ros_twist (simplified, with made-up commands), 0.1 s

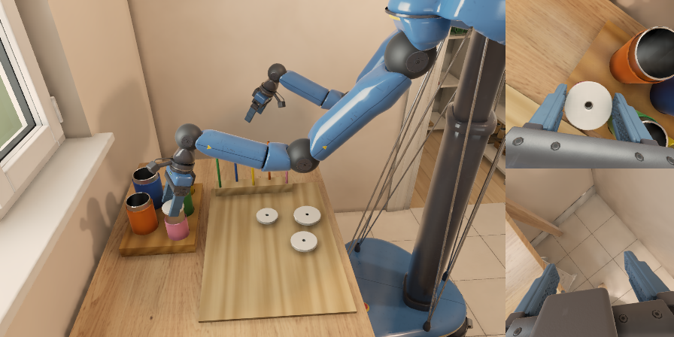R 660 -215 884, 49 0 -87, -12 -99 -6, 94. L 666 459 898, 27 29 -92, 74 -68 0, 63. Base. Camera 95 1162 1587, 33 -77 -55, -93 -36 -5

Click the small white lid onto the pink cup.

right_twist: {linear: {x: 0.000, y: 0.000, z: 0.000}, angular: {x: 0.00, y: 0.00, z: 0.00}}
right_gripper: {position: 0.094}
left_twist: {linear: {x: 0.001, y: -0.001, z: -0.028}, angular: {x: 0.00, y: 0.00, z: 0.00}}
left_gripper: {position: 0.053}
cmd_vel: {linear: {x: 0.000, y: 0.000}, angular: {z: 0.00}}
